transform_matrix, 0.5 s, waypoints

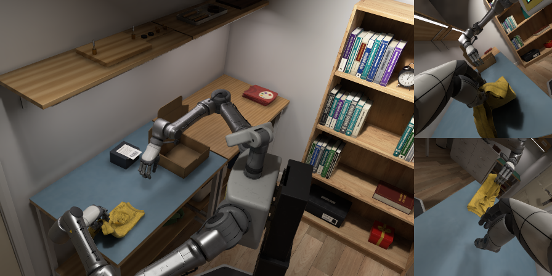R 542 -158 903, 0 0 -100, 19 98 0, 34, tips 14 26 135, 25 76 136, 6 76 136, -12 76 132. L 597 195 898, -7 -43 -90, 15 89 -44, 0, tips 18 -48 132, 25 -63 135, 7 -63 135, -11 -58 132. Base. Camera -13 1072 2161, 19 -78 -60, -95 -31 10
right matrix: -0.981 0.192 -0.003 0.542 0.192 0.981 0.001 -0.158 0.003 0.000 -1.000 0.903; gripper: 0.034; thumb: 0.014 0.026 0.135; index: 0.025 0.076 0.136; middle: 0.006 0.076 0.136; ring: -0.012 0.076 0.132
left matrix: -0.986 0.150 -0.074 0.597 0.167 0.886 -0.432 0.195 0.001 -0.438 -0.899 0.898; gripper: 0.000; thumb: 0.018 -0.048 0.132; index: 0.025 -0.063 0.135; middle: 0.007 -0.063 0.135; ring: -0.011 -0.058 0.132
base: 0.000 0.000 0.000

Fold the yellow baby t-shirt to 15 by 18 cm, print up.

right matrix: -0.981 0.195 -0.005 0.541 0.195 0.981 -0.002 -0.158 0.005 -0.003 -1.000 0.903
left matrix: -0.986 0.164 -0.030 0.591 0.167 0.970 -0.179 0.154 -0.001 -0.181 -0.983 0.911; thumb: 0.019 -0.061 0.127; index: 0.023 -0.051 0.131; middle: 0.006 -0.058 0.133; ring: -0.011 -0.059 0.132
